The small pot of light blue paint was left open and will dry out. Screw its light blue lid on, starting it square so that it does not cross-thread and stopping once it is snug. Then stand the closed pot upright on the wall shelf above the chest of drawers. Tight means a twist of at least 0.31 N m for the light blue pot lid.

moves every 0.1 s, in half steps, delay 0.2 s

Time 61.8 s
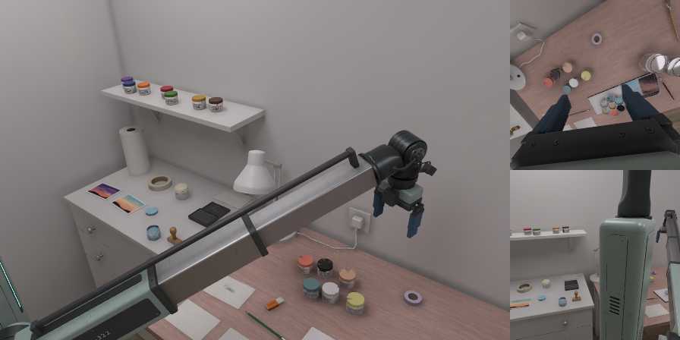C529 R583663460502600508559506420094e560615448

hold
R488498503500494498500
R470494505500484498500
R445488512500470492500
R426484519502456485500
R411480522502448477500
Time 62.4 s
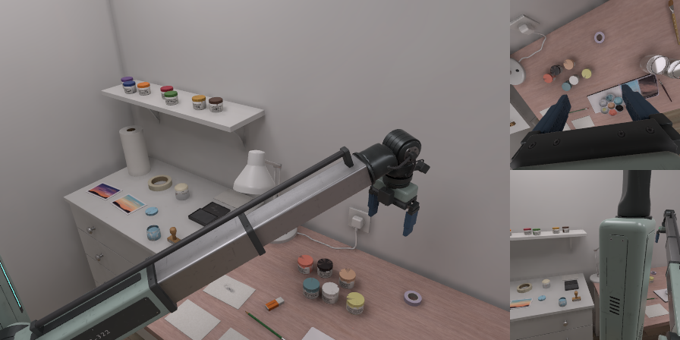C529 R580663461502600508563505423094e557614449

R409482523501446471500
R407480525499446465500
R413480524501448463500
R415478523499448461500
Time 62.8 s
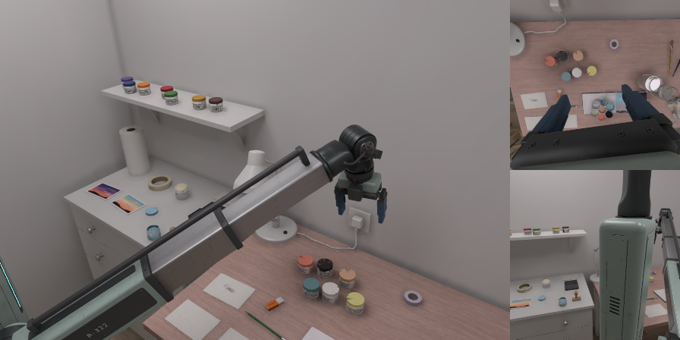C529 R560659466517598512588490454094e533612450

R413478524496450460500
R413478524496450458500
R411478524494450458500
R409478525488450462500
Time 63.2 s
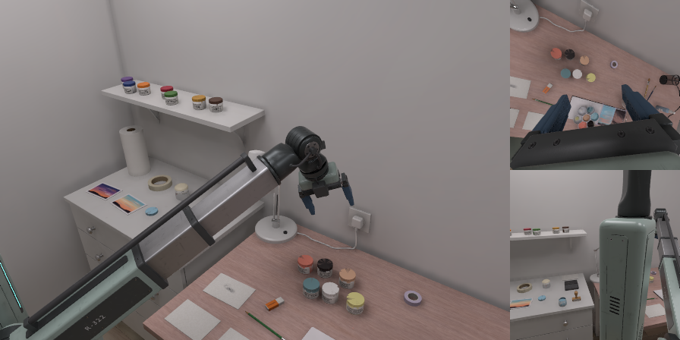C529 R544655471536591520593466485094e503613450

R407476525485450465500
R400476527481446466500
R395478526478446470500
R393480525476446477500
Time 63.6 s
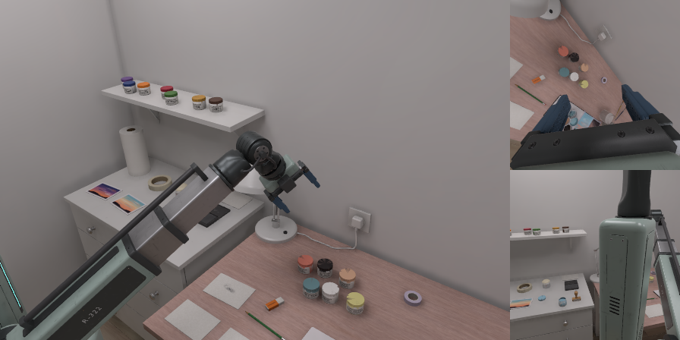C529 R525650476552580530578441522094e476616448

R391480525472444480500
R391480527469444483500
R393482527469444483500
R392484529471442483500
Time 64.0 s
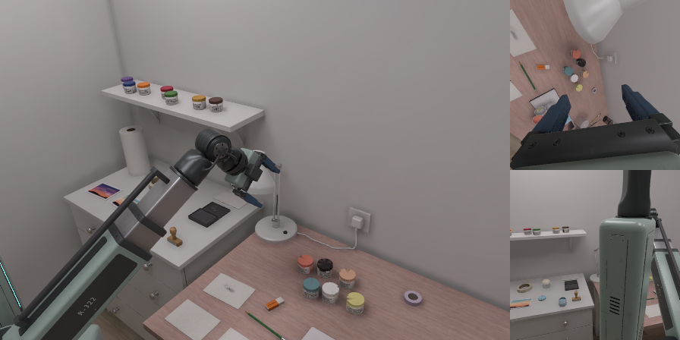C529 R502645481553576537549436559094e454615448

R394488531473442482500
R397490534475442482500
R400496537475442482500
R401500539477442481500
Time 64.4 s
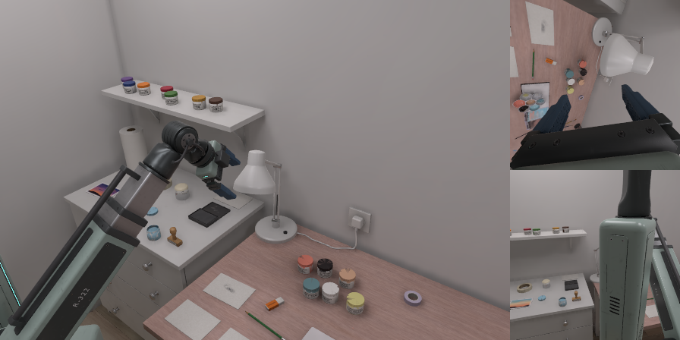C529 R479641487548578541511448585094e437612450

R404504543479442481500
R408506544481442480500
R409510548480440478500
R410516552482440478500
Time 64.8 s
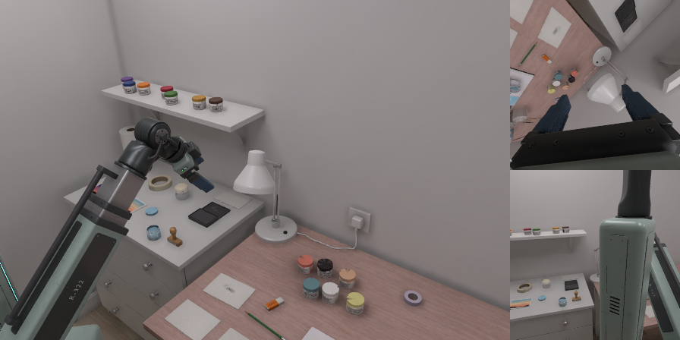C529 R456641497540579547462468586094e423612454

R413520555484440477500
R418524558485440475500
R419528562485440475500
R421534565487442472500
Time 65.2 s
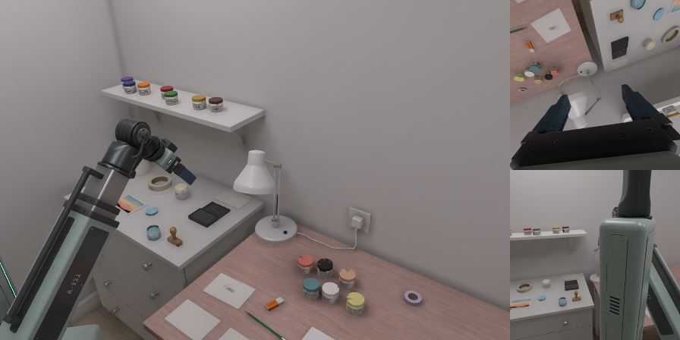C529 R437645507532579552424488564094e411615460

R426538566489442472500
R431544569489440472500
R436548572491442471500
R437554578492442469500
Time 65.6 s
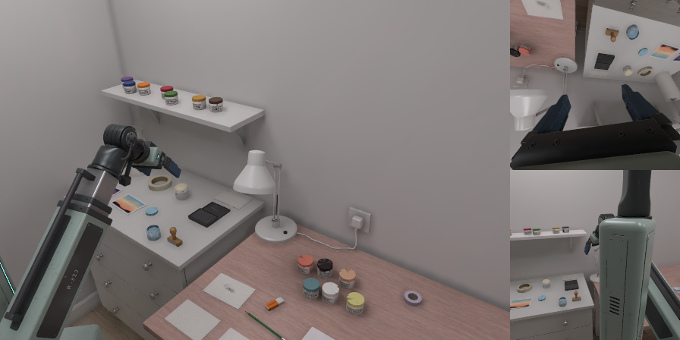C529 R421652521525579557404511527094e400621469

R441556577492444467500
R448560579494444467500
R452564580494446467500
R456568581492446467500
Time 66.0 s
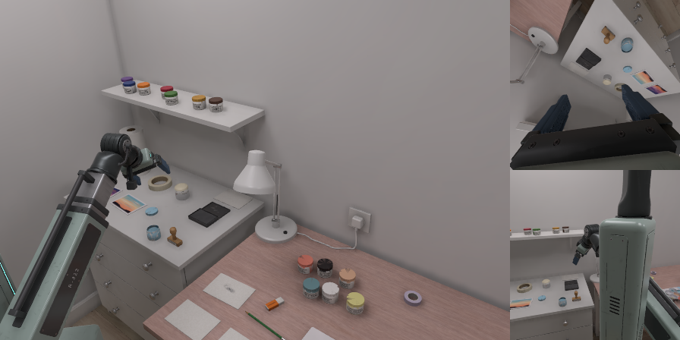C529 R408664537518578560407534485094e392630480

R461572582488446468497
R464572579483448471500
R464576579477448473495
R467572572469448477500
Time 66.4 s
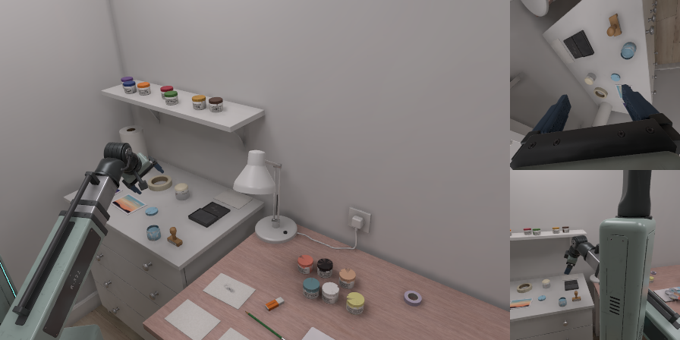C529 R400676552514578561427550453094e387641494

R468570568466448478497
R467568566463448483500
R469570564461448485497
R470568561462450489500
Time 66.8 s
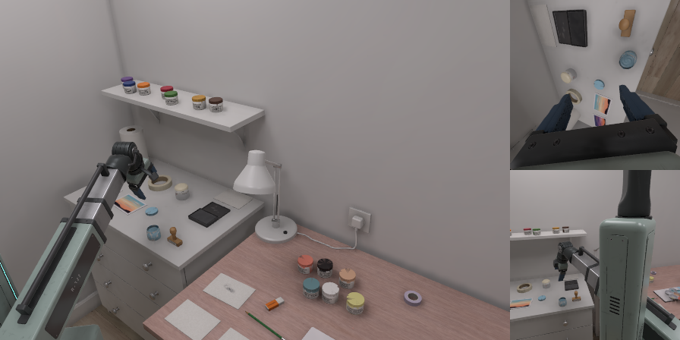C529 R393692568507587548461547421086e385649517

R469568564462448489500
R469566564463446493500
R467568566466444496497
R470566567472444497500
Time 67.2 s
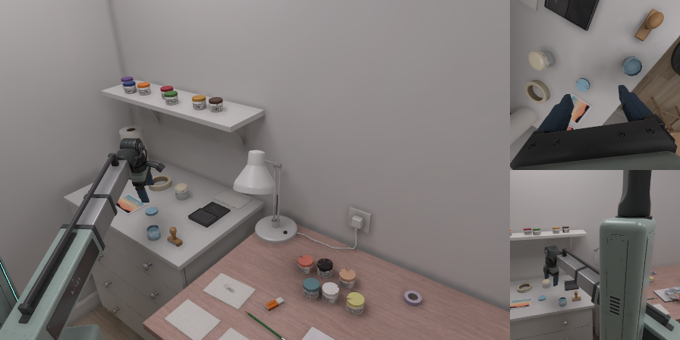C529 R385709583502598520504520402083e382656544

R471562565479448499500
R474552554487458499500
R482538542494468500500
R491520523498482500500
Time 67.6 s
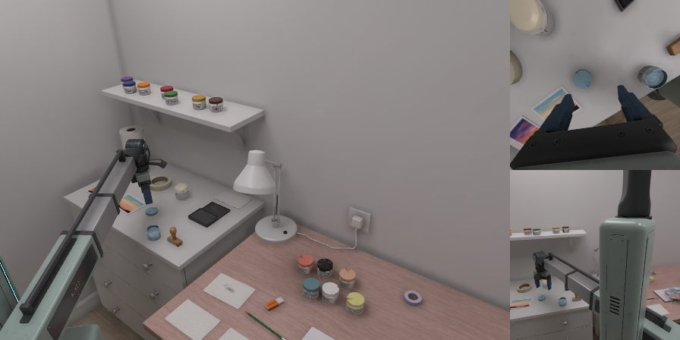C529 R379722597500600502542501409080e378666569

R498508509
hold
R500500500500500500500
hold
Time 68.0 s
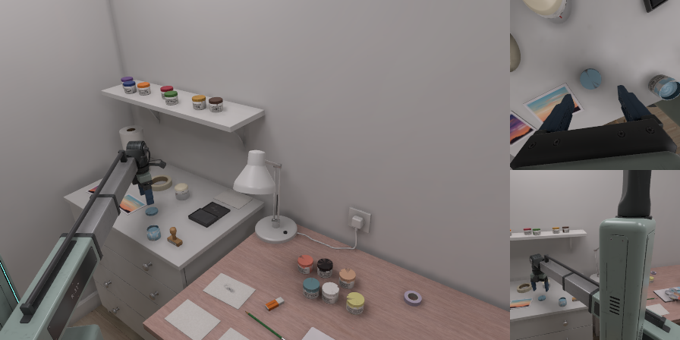C529 R377726601500600500552500415080e375671577

R500500500500500500497
R500508502
R501522506500500500492
R503540512
R506554515500500500492
R505558513
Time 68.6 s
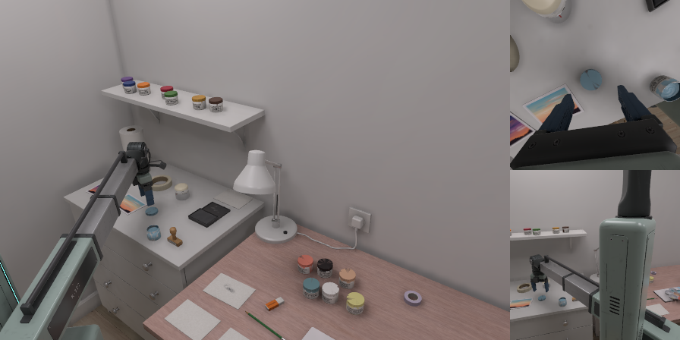C529 R377728602500600500552500415079e376673577

R504554509
R501542504
R500534502
R500520500
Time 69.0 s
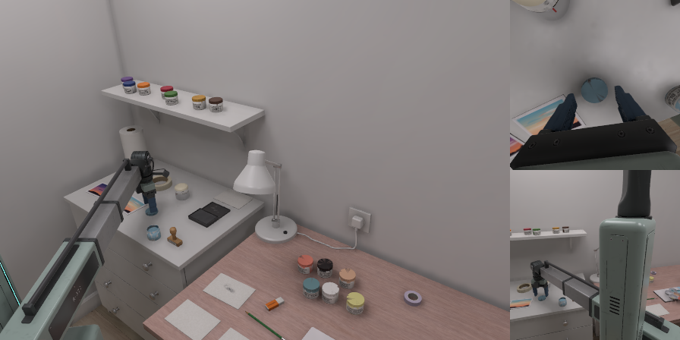C529 R378740604500600500552500415071e376683580

R500508500
hold
R500500500500500500460
R500500500500500500460
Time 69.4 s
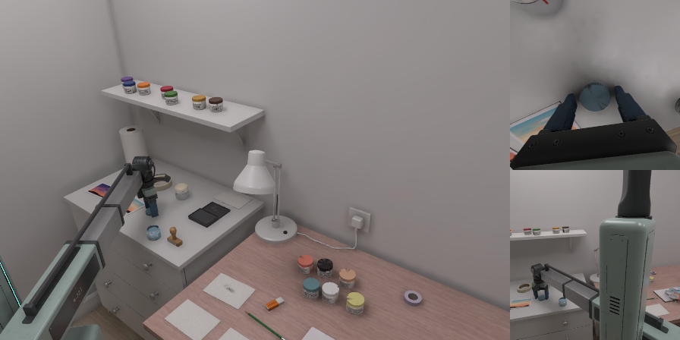C529 R378745605500600500552500415071e376688580

R500500500500500500460
hold
R500498500500500500460
R500498500500500500460
R500500500500500500460
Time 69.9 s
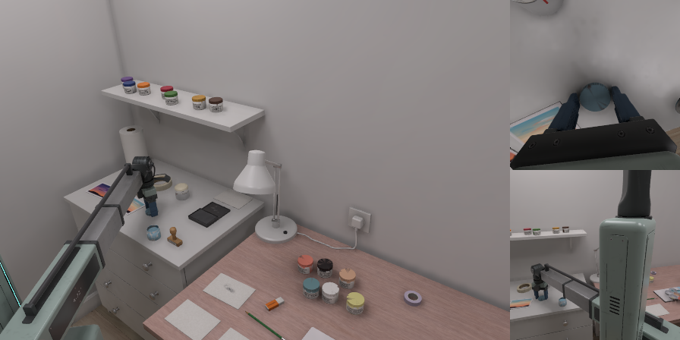C529 R378745605500600500552500415060e376688580

R500500500500500500490
R500500500500500500490
R500500500500500500490
hold
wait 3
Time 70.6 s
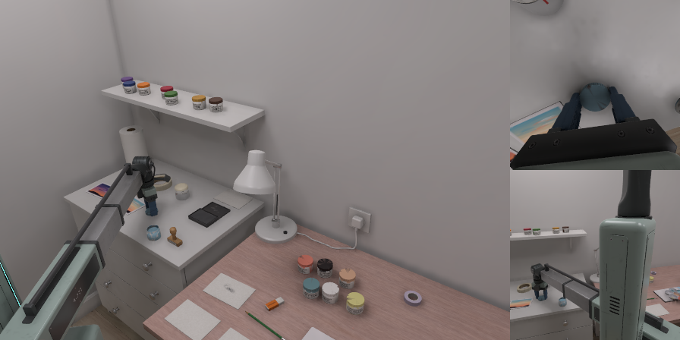C529 R378745605500600500552500415052e376688580

hold
R501484496
R500464492
R502440483
R503428472
R504422451500502500500
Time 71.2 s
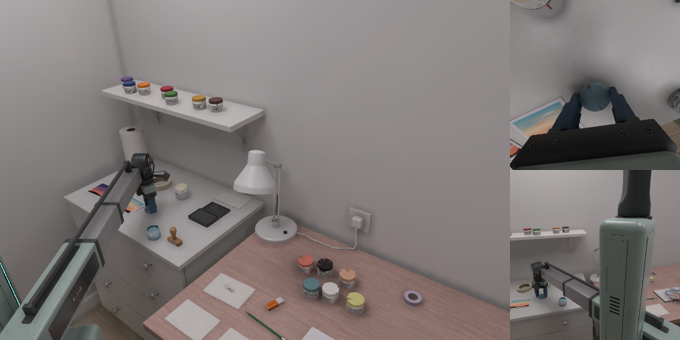C529 R378739603500600500552500415052e376684579

R505430431500504500500
R507448414500504500500
R509468403500506500500
R509484395500506500500
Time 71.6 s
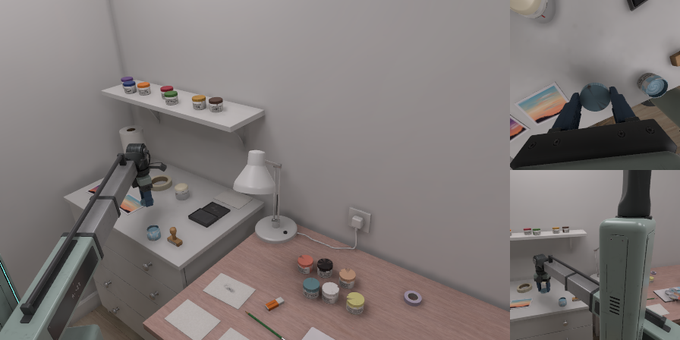C529 R379724592500600500551500414052e377671569

R509496395500506500500
R507500403500506500500
R507500414498506500500
R505500437
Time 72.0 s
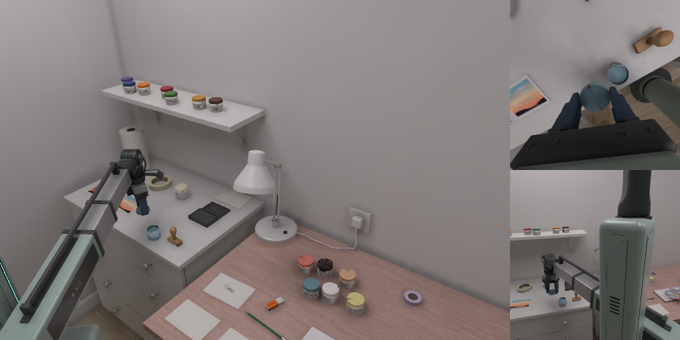C529 R381721573500600501547501412052e379667548

R503500456500502500500
R503500479
hold
hold
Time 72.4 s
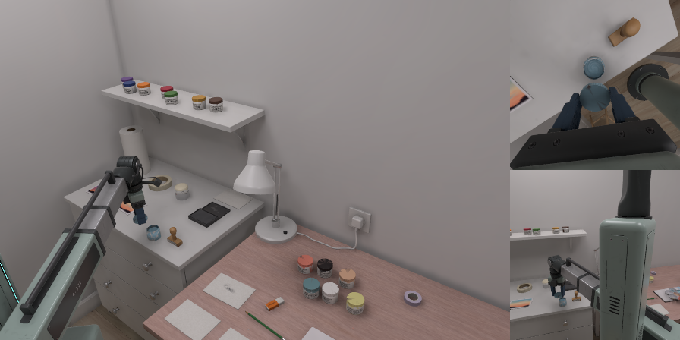C529 R382721558500600501545501411052e379667534

hold
R512512505
R526526512
R535540518
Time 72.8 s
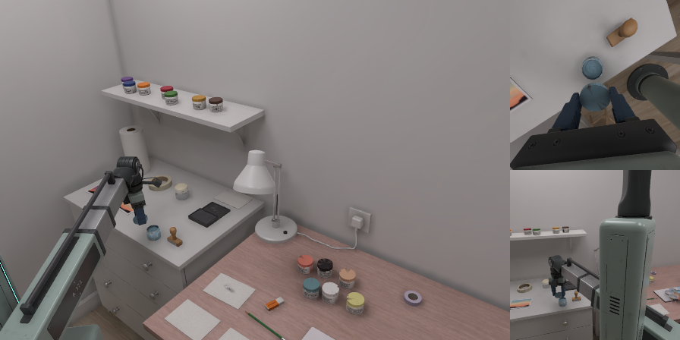C529 R382721558500600500545501411052e380667533

R536546520
R528546514
R512536507
R502526501
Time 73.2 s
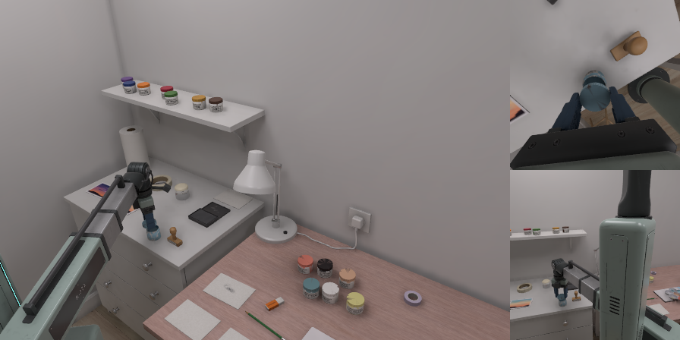C529 R389730561500600500545500411052e385674536

R500520500
R500516500
R500514500
R500512500
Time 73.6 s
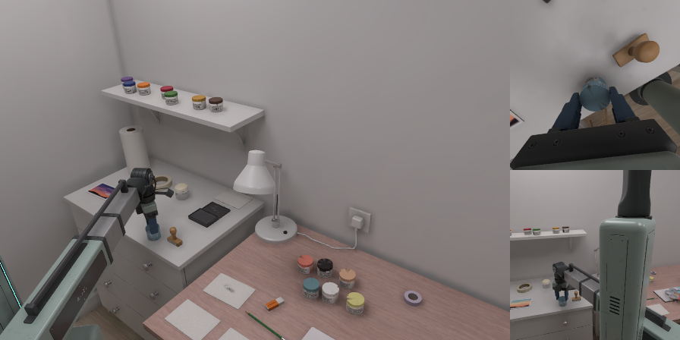C529 R390735562500600500545500411052e387679537

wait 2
R500514500500516500500
R500516500500532500500
R500516500500538500500
R500518500500544500500
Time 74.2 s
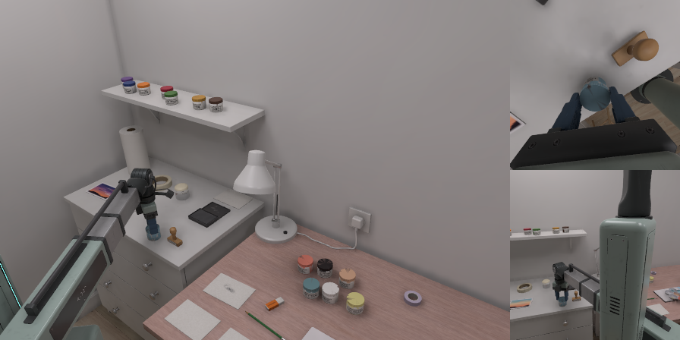C529 R390736562500600500538500408052e387680537

R500518500500570500500
R500518500500598500500
R500518500500614500500
R500518500500618500500
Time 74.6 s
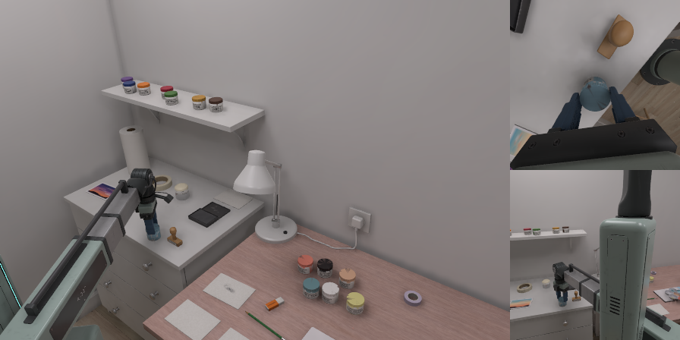C529 R390736562500600500497500400052e387680537

R500518502500616500500
R500518502500616500500
R500518502500618500500
R500518502500616500500
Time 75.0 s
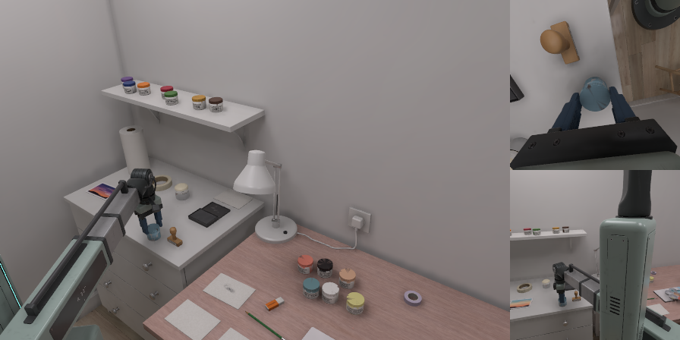C529 R390736562500600500424500435052e387680537

R500516502500618500500
R500516502500618500500
R500516502500616500500
R500516502500616500500
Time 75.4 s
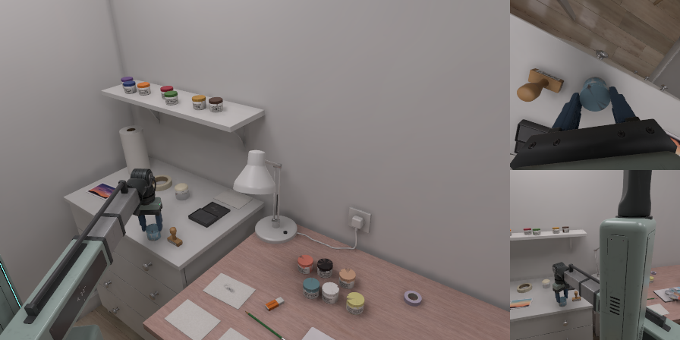C529 R390736562500600500401500514052e386680537

R500516502500616500500
R500516502500616500500
R500516502500618500500
R502514501500616500500
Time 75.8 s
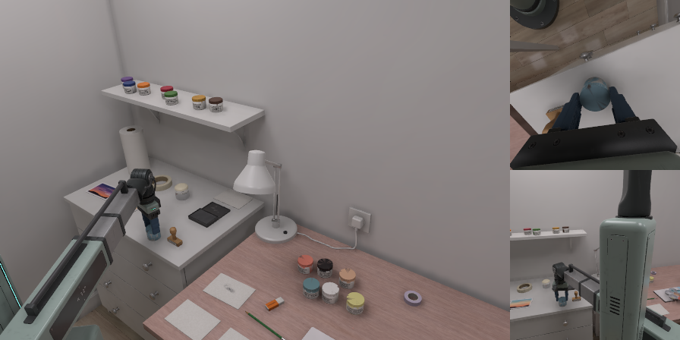C529 R390736562500600500435500576052e386680537

R502514501500618500500
R502514500500614500500
R500514500500600500500
R500514500500582500500
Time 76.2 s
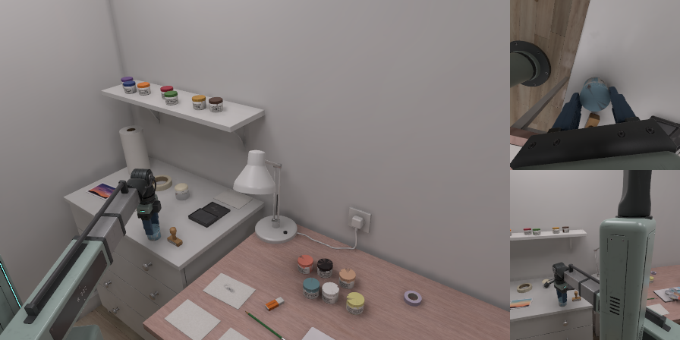C529 R390736562500600500523500597052e386680537

R500514500500548500500
R500514500500520500500
hold
hold
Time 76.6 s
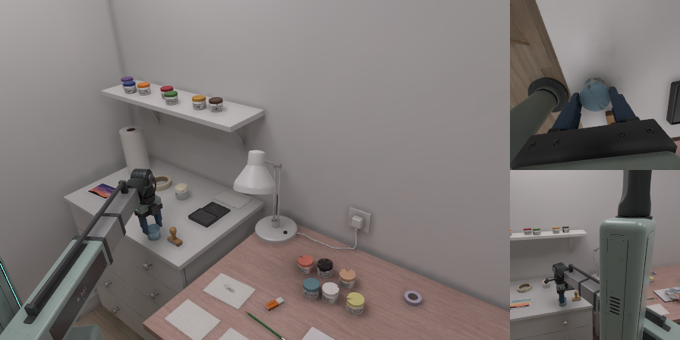C529 R390736562500600500566500576052e386680537

R500494500
R500476494500502500500
R504462466500504500500
R509462438500508500500
R517476411500512500500
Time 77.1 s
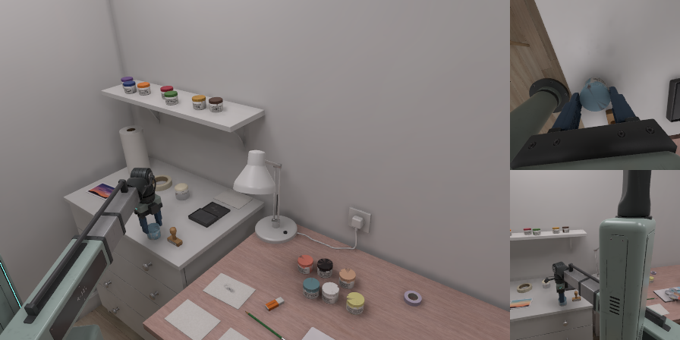C529 R390734561500600500566500575052e386679537

R526492399500516500500
R537500394500516500500
R549502401500516500500
R563502408498518500500
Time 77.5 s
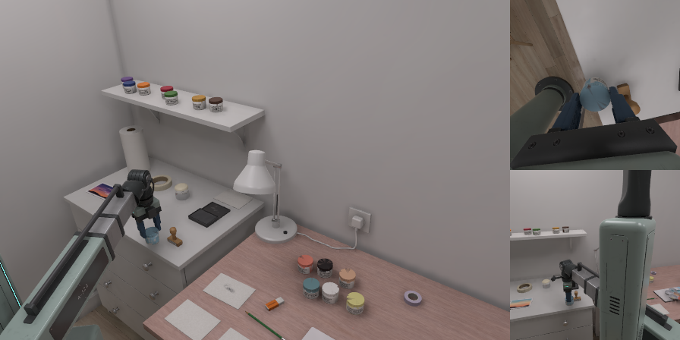C529 R394729544500600500572500569052e389674520

R572504416498520500500
R580506426500518498500
R584506433500518498500
R591506442500518498500
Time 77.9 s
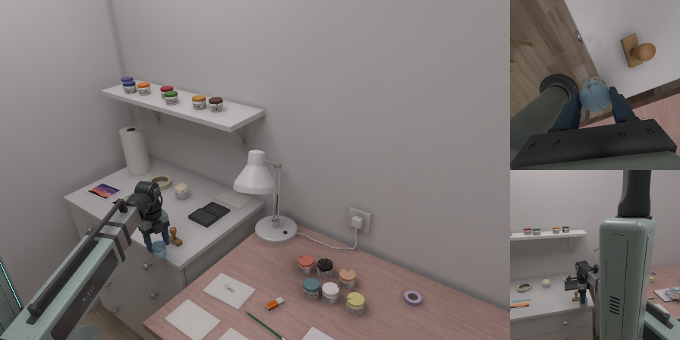C529 R404729527499600500580500560052e399675501

R593506450500516500500
R595506458500516500500
R594506462498516499500
R594506464498516499500
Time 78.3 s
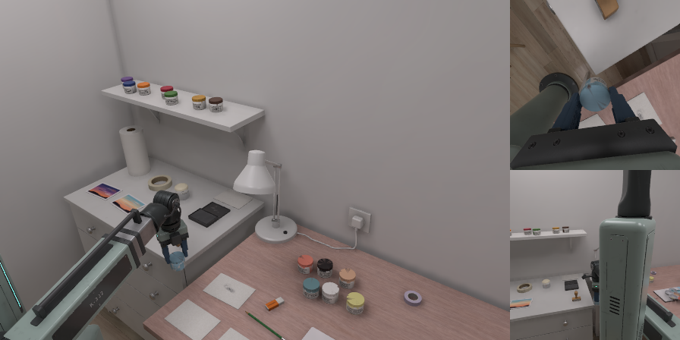C529 R425731512499600501588500548052e414677489

R592506464500516498500
R592508463500514498500
R584512466500514500500
R562528476500510500500
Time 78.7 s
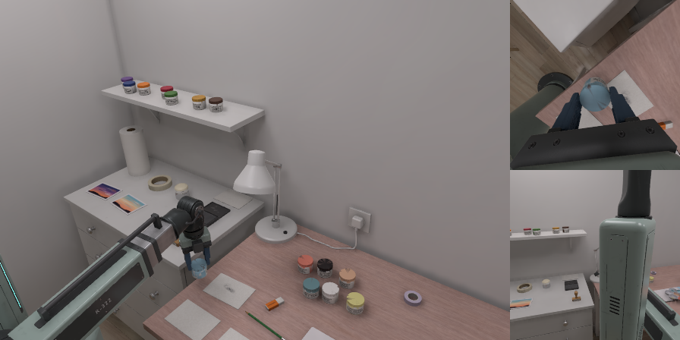C529 R445733504500600500593500537052e431678483

R536546487500506498500
R515546494
R504534499
R500522500
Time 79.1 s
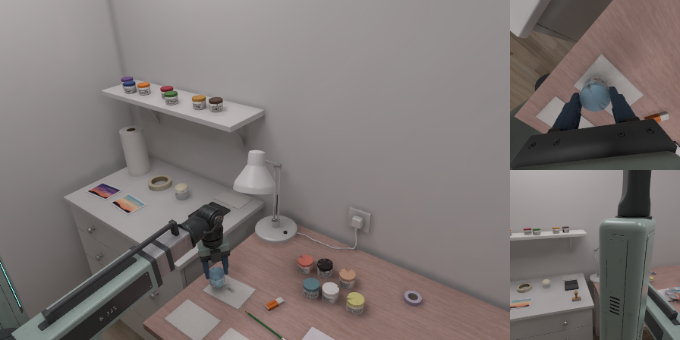C529 R458739498500600500595500530052e442683479

R500516500
R500516500
R500520500
hold
hold
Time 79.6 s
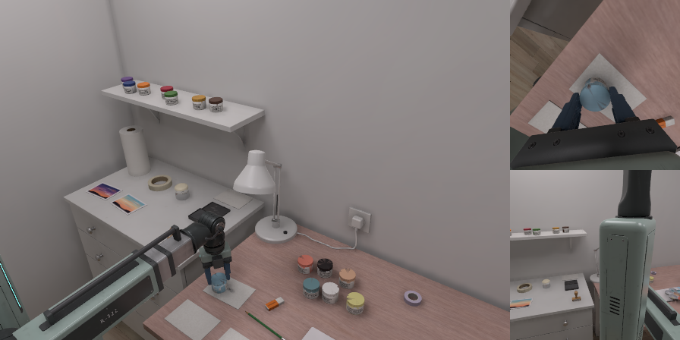C529 R458743498500600500595500530052e442686479

R500522500500510500500
R500522500500522500500
R500524500500528500500
R500524500500528502500
R500524500500520502500
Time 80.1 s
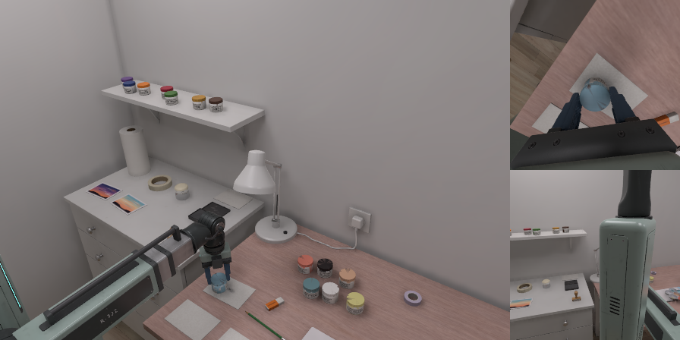C529 R458743498500600500598500521052e442686479

R498524500500514500500
R498524500500512500500
R498524500500512500500
R500526500500512502500
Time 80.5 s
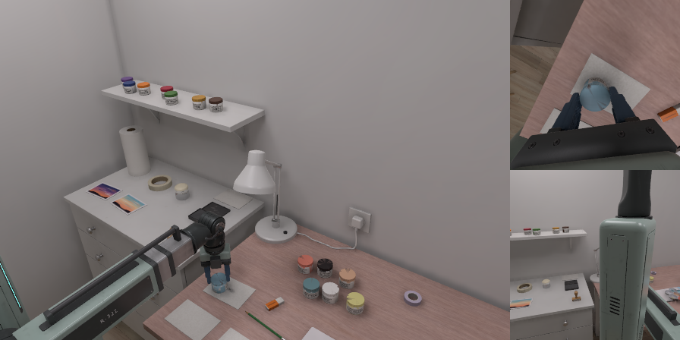C529 R459743498501600500600499509052e442686479

R500526500500512502500
R498526500500512500500
R498526500500512500500
R498526500500510502500
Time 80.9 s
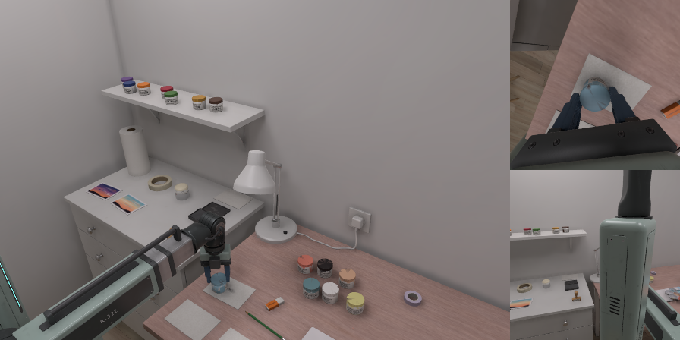C529 R459743498500600500600500502052e443687479

R498526500500510502500
R498526500500512500500
R498526500500512500500
R500526500500512502500
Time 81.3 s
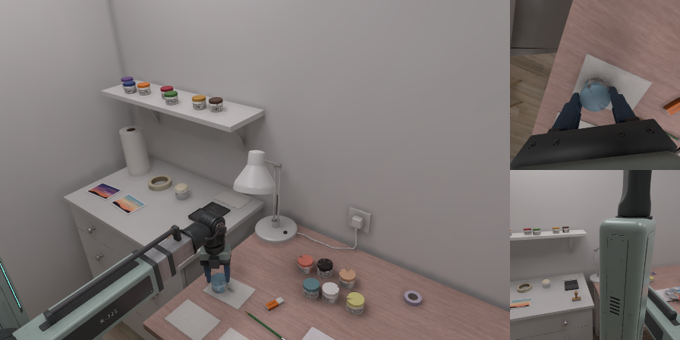C529 R459743498500600500600500497052e442687479

R500526500500512502500
R498526500500512500500
R498528500500510500500
R498528500500510502500
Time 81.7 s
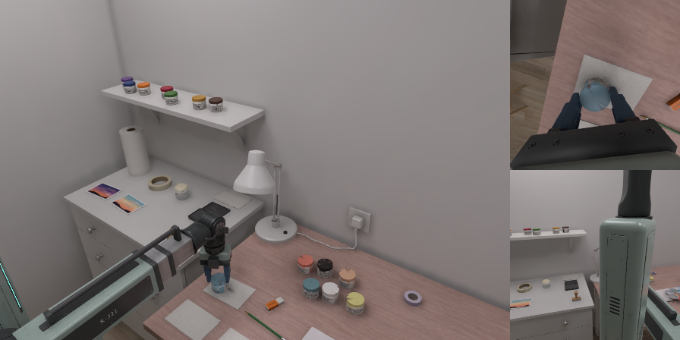C529 R459743498500600500599500490052e443687479

R500528500500512502500
R498528500500520500500
R500500500500498500500
hold
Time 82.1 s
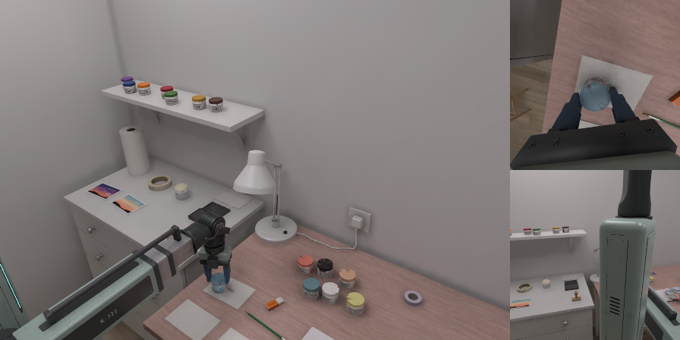C529 R459743498500600500599500483052e443687479

hold
hold
hold
R500500500
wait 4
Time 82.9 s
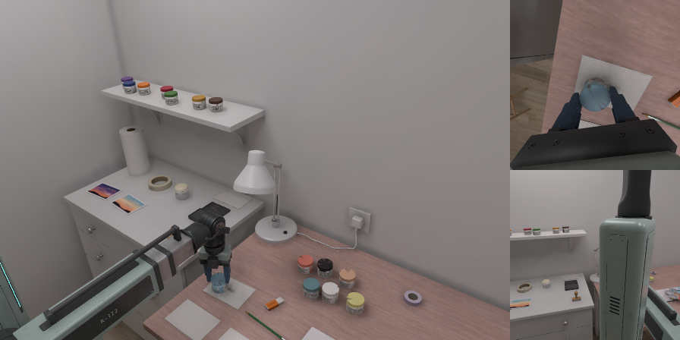C529 R459743498500600500599500485052e443686479

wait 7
R500500500500500500514
hold
hold
hold
R500500500500500500506
R500502502504498501500
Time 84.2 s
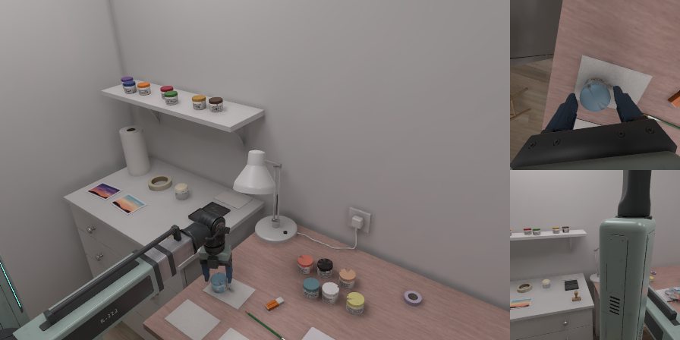C529 R459743498500600500599500485066e443686479

R500504502510496500500
R499508502516494500500
R499510504525492502500
R500510506532490502500
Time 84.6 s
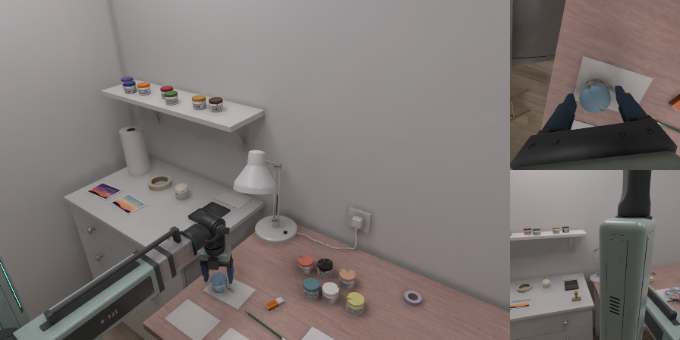C529 R459744498500600505599500487072e443687477

R500510506533488502500
R498510507535488501500
R499508504535488499500
R499508504536488497500
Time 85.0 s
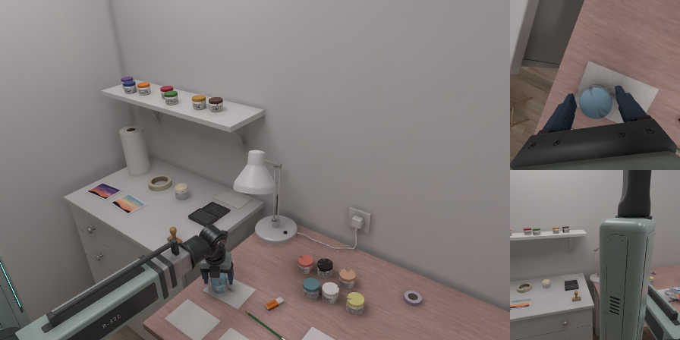C529 R458746500497596527600504496072e443690468

R499506504536490497500
R499506504534492498500
R501506504532492498500
R500504502524494498500
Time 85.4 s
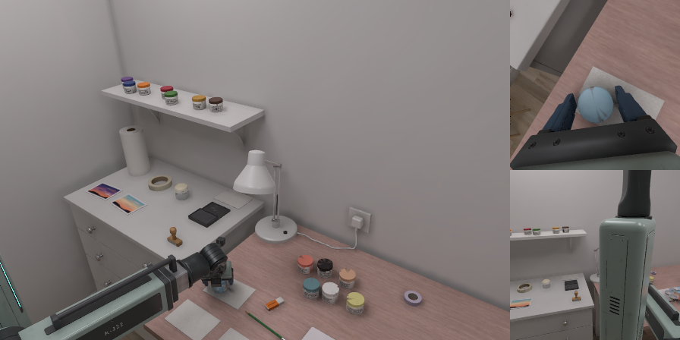C529 R458747501495586551600503505072e442696456

R500502502516496498500
R499502502510498500500
hold
hold
